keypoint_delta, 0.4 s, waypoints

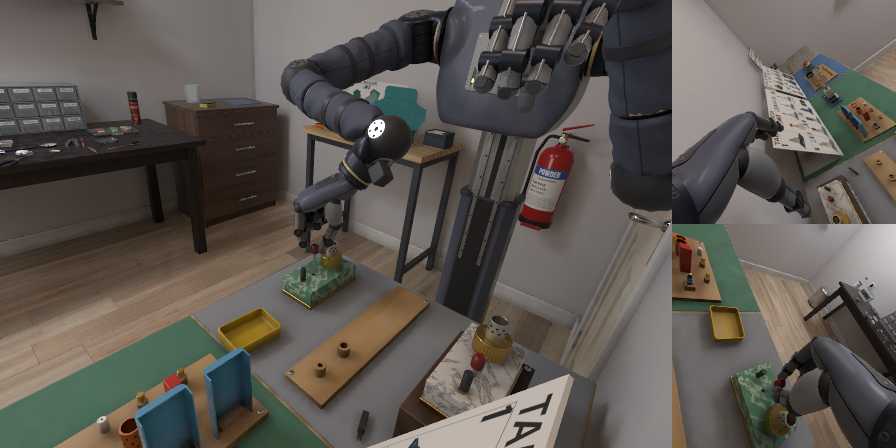R -15 308 536, 0 100 1, -100 0 1, 2, tips 16 35 124, 16 59 125, 7 45 63, -10 42 56, -22 42 51. L 148 17 307, -11 99 -13, 63 17 75, 96, tips 15 12 123, 21 -106 124, 4 -106 125, -13 -107 122, -28 -104 102. Camera 404, 3 44 90, 100 -7 0

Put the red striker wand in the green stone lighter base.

R506503503486501496495500496t501511496i502489496m500499501r500500500l500500500
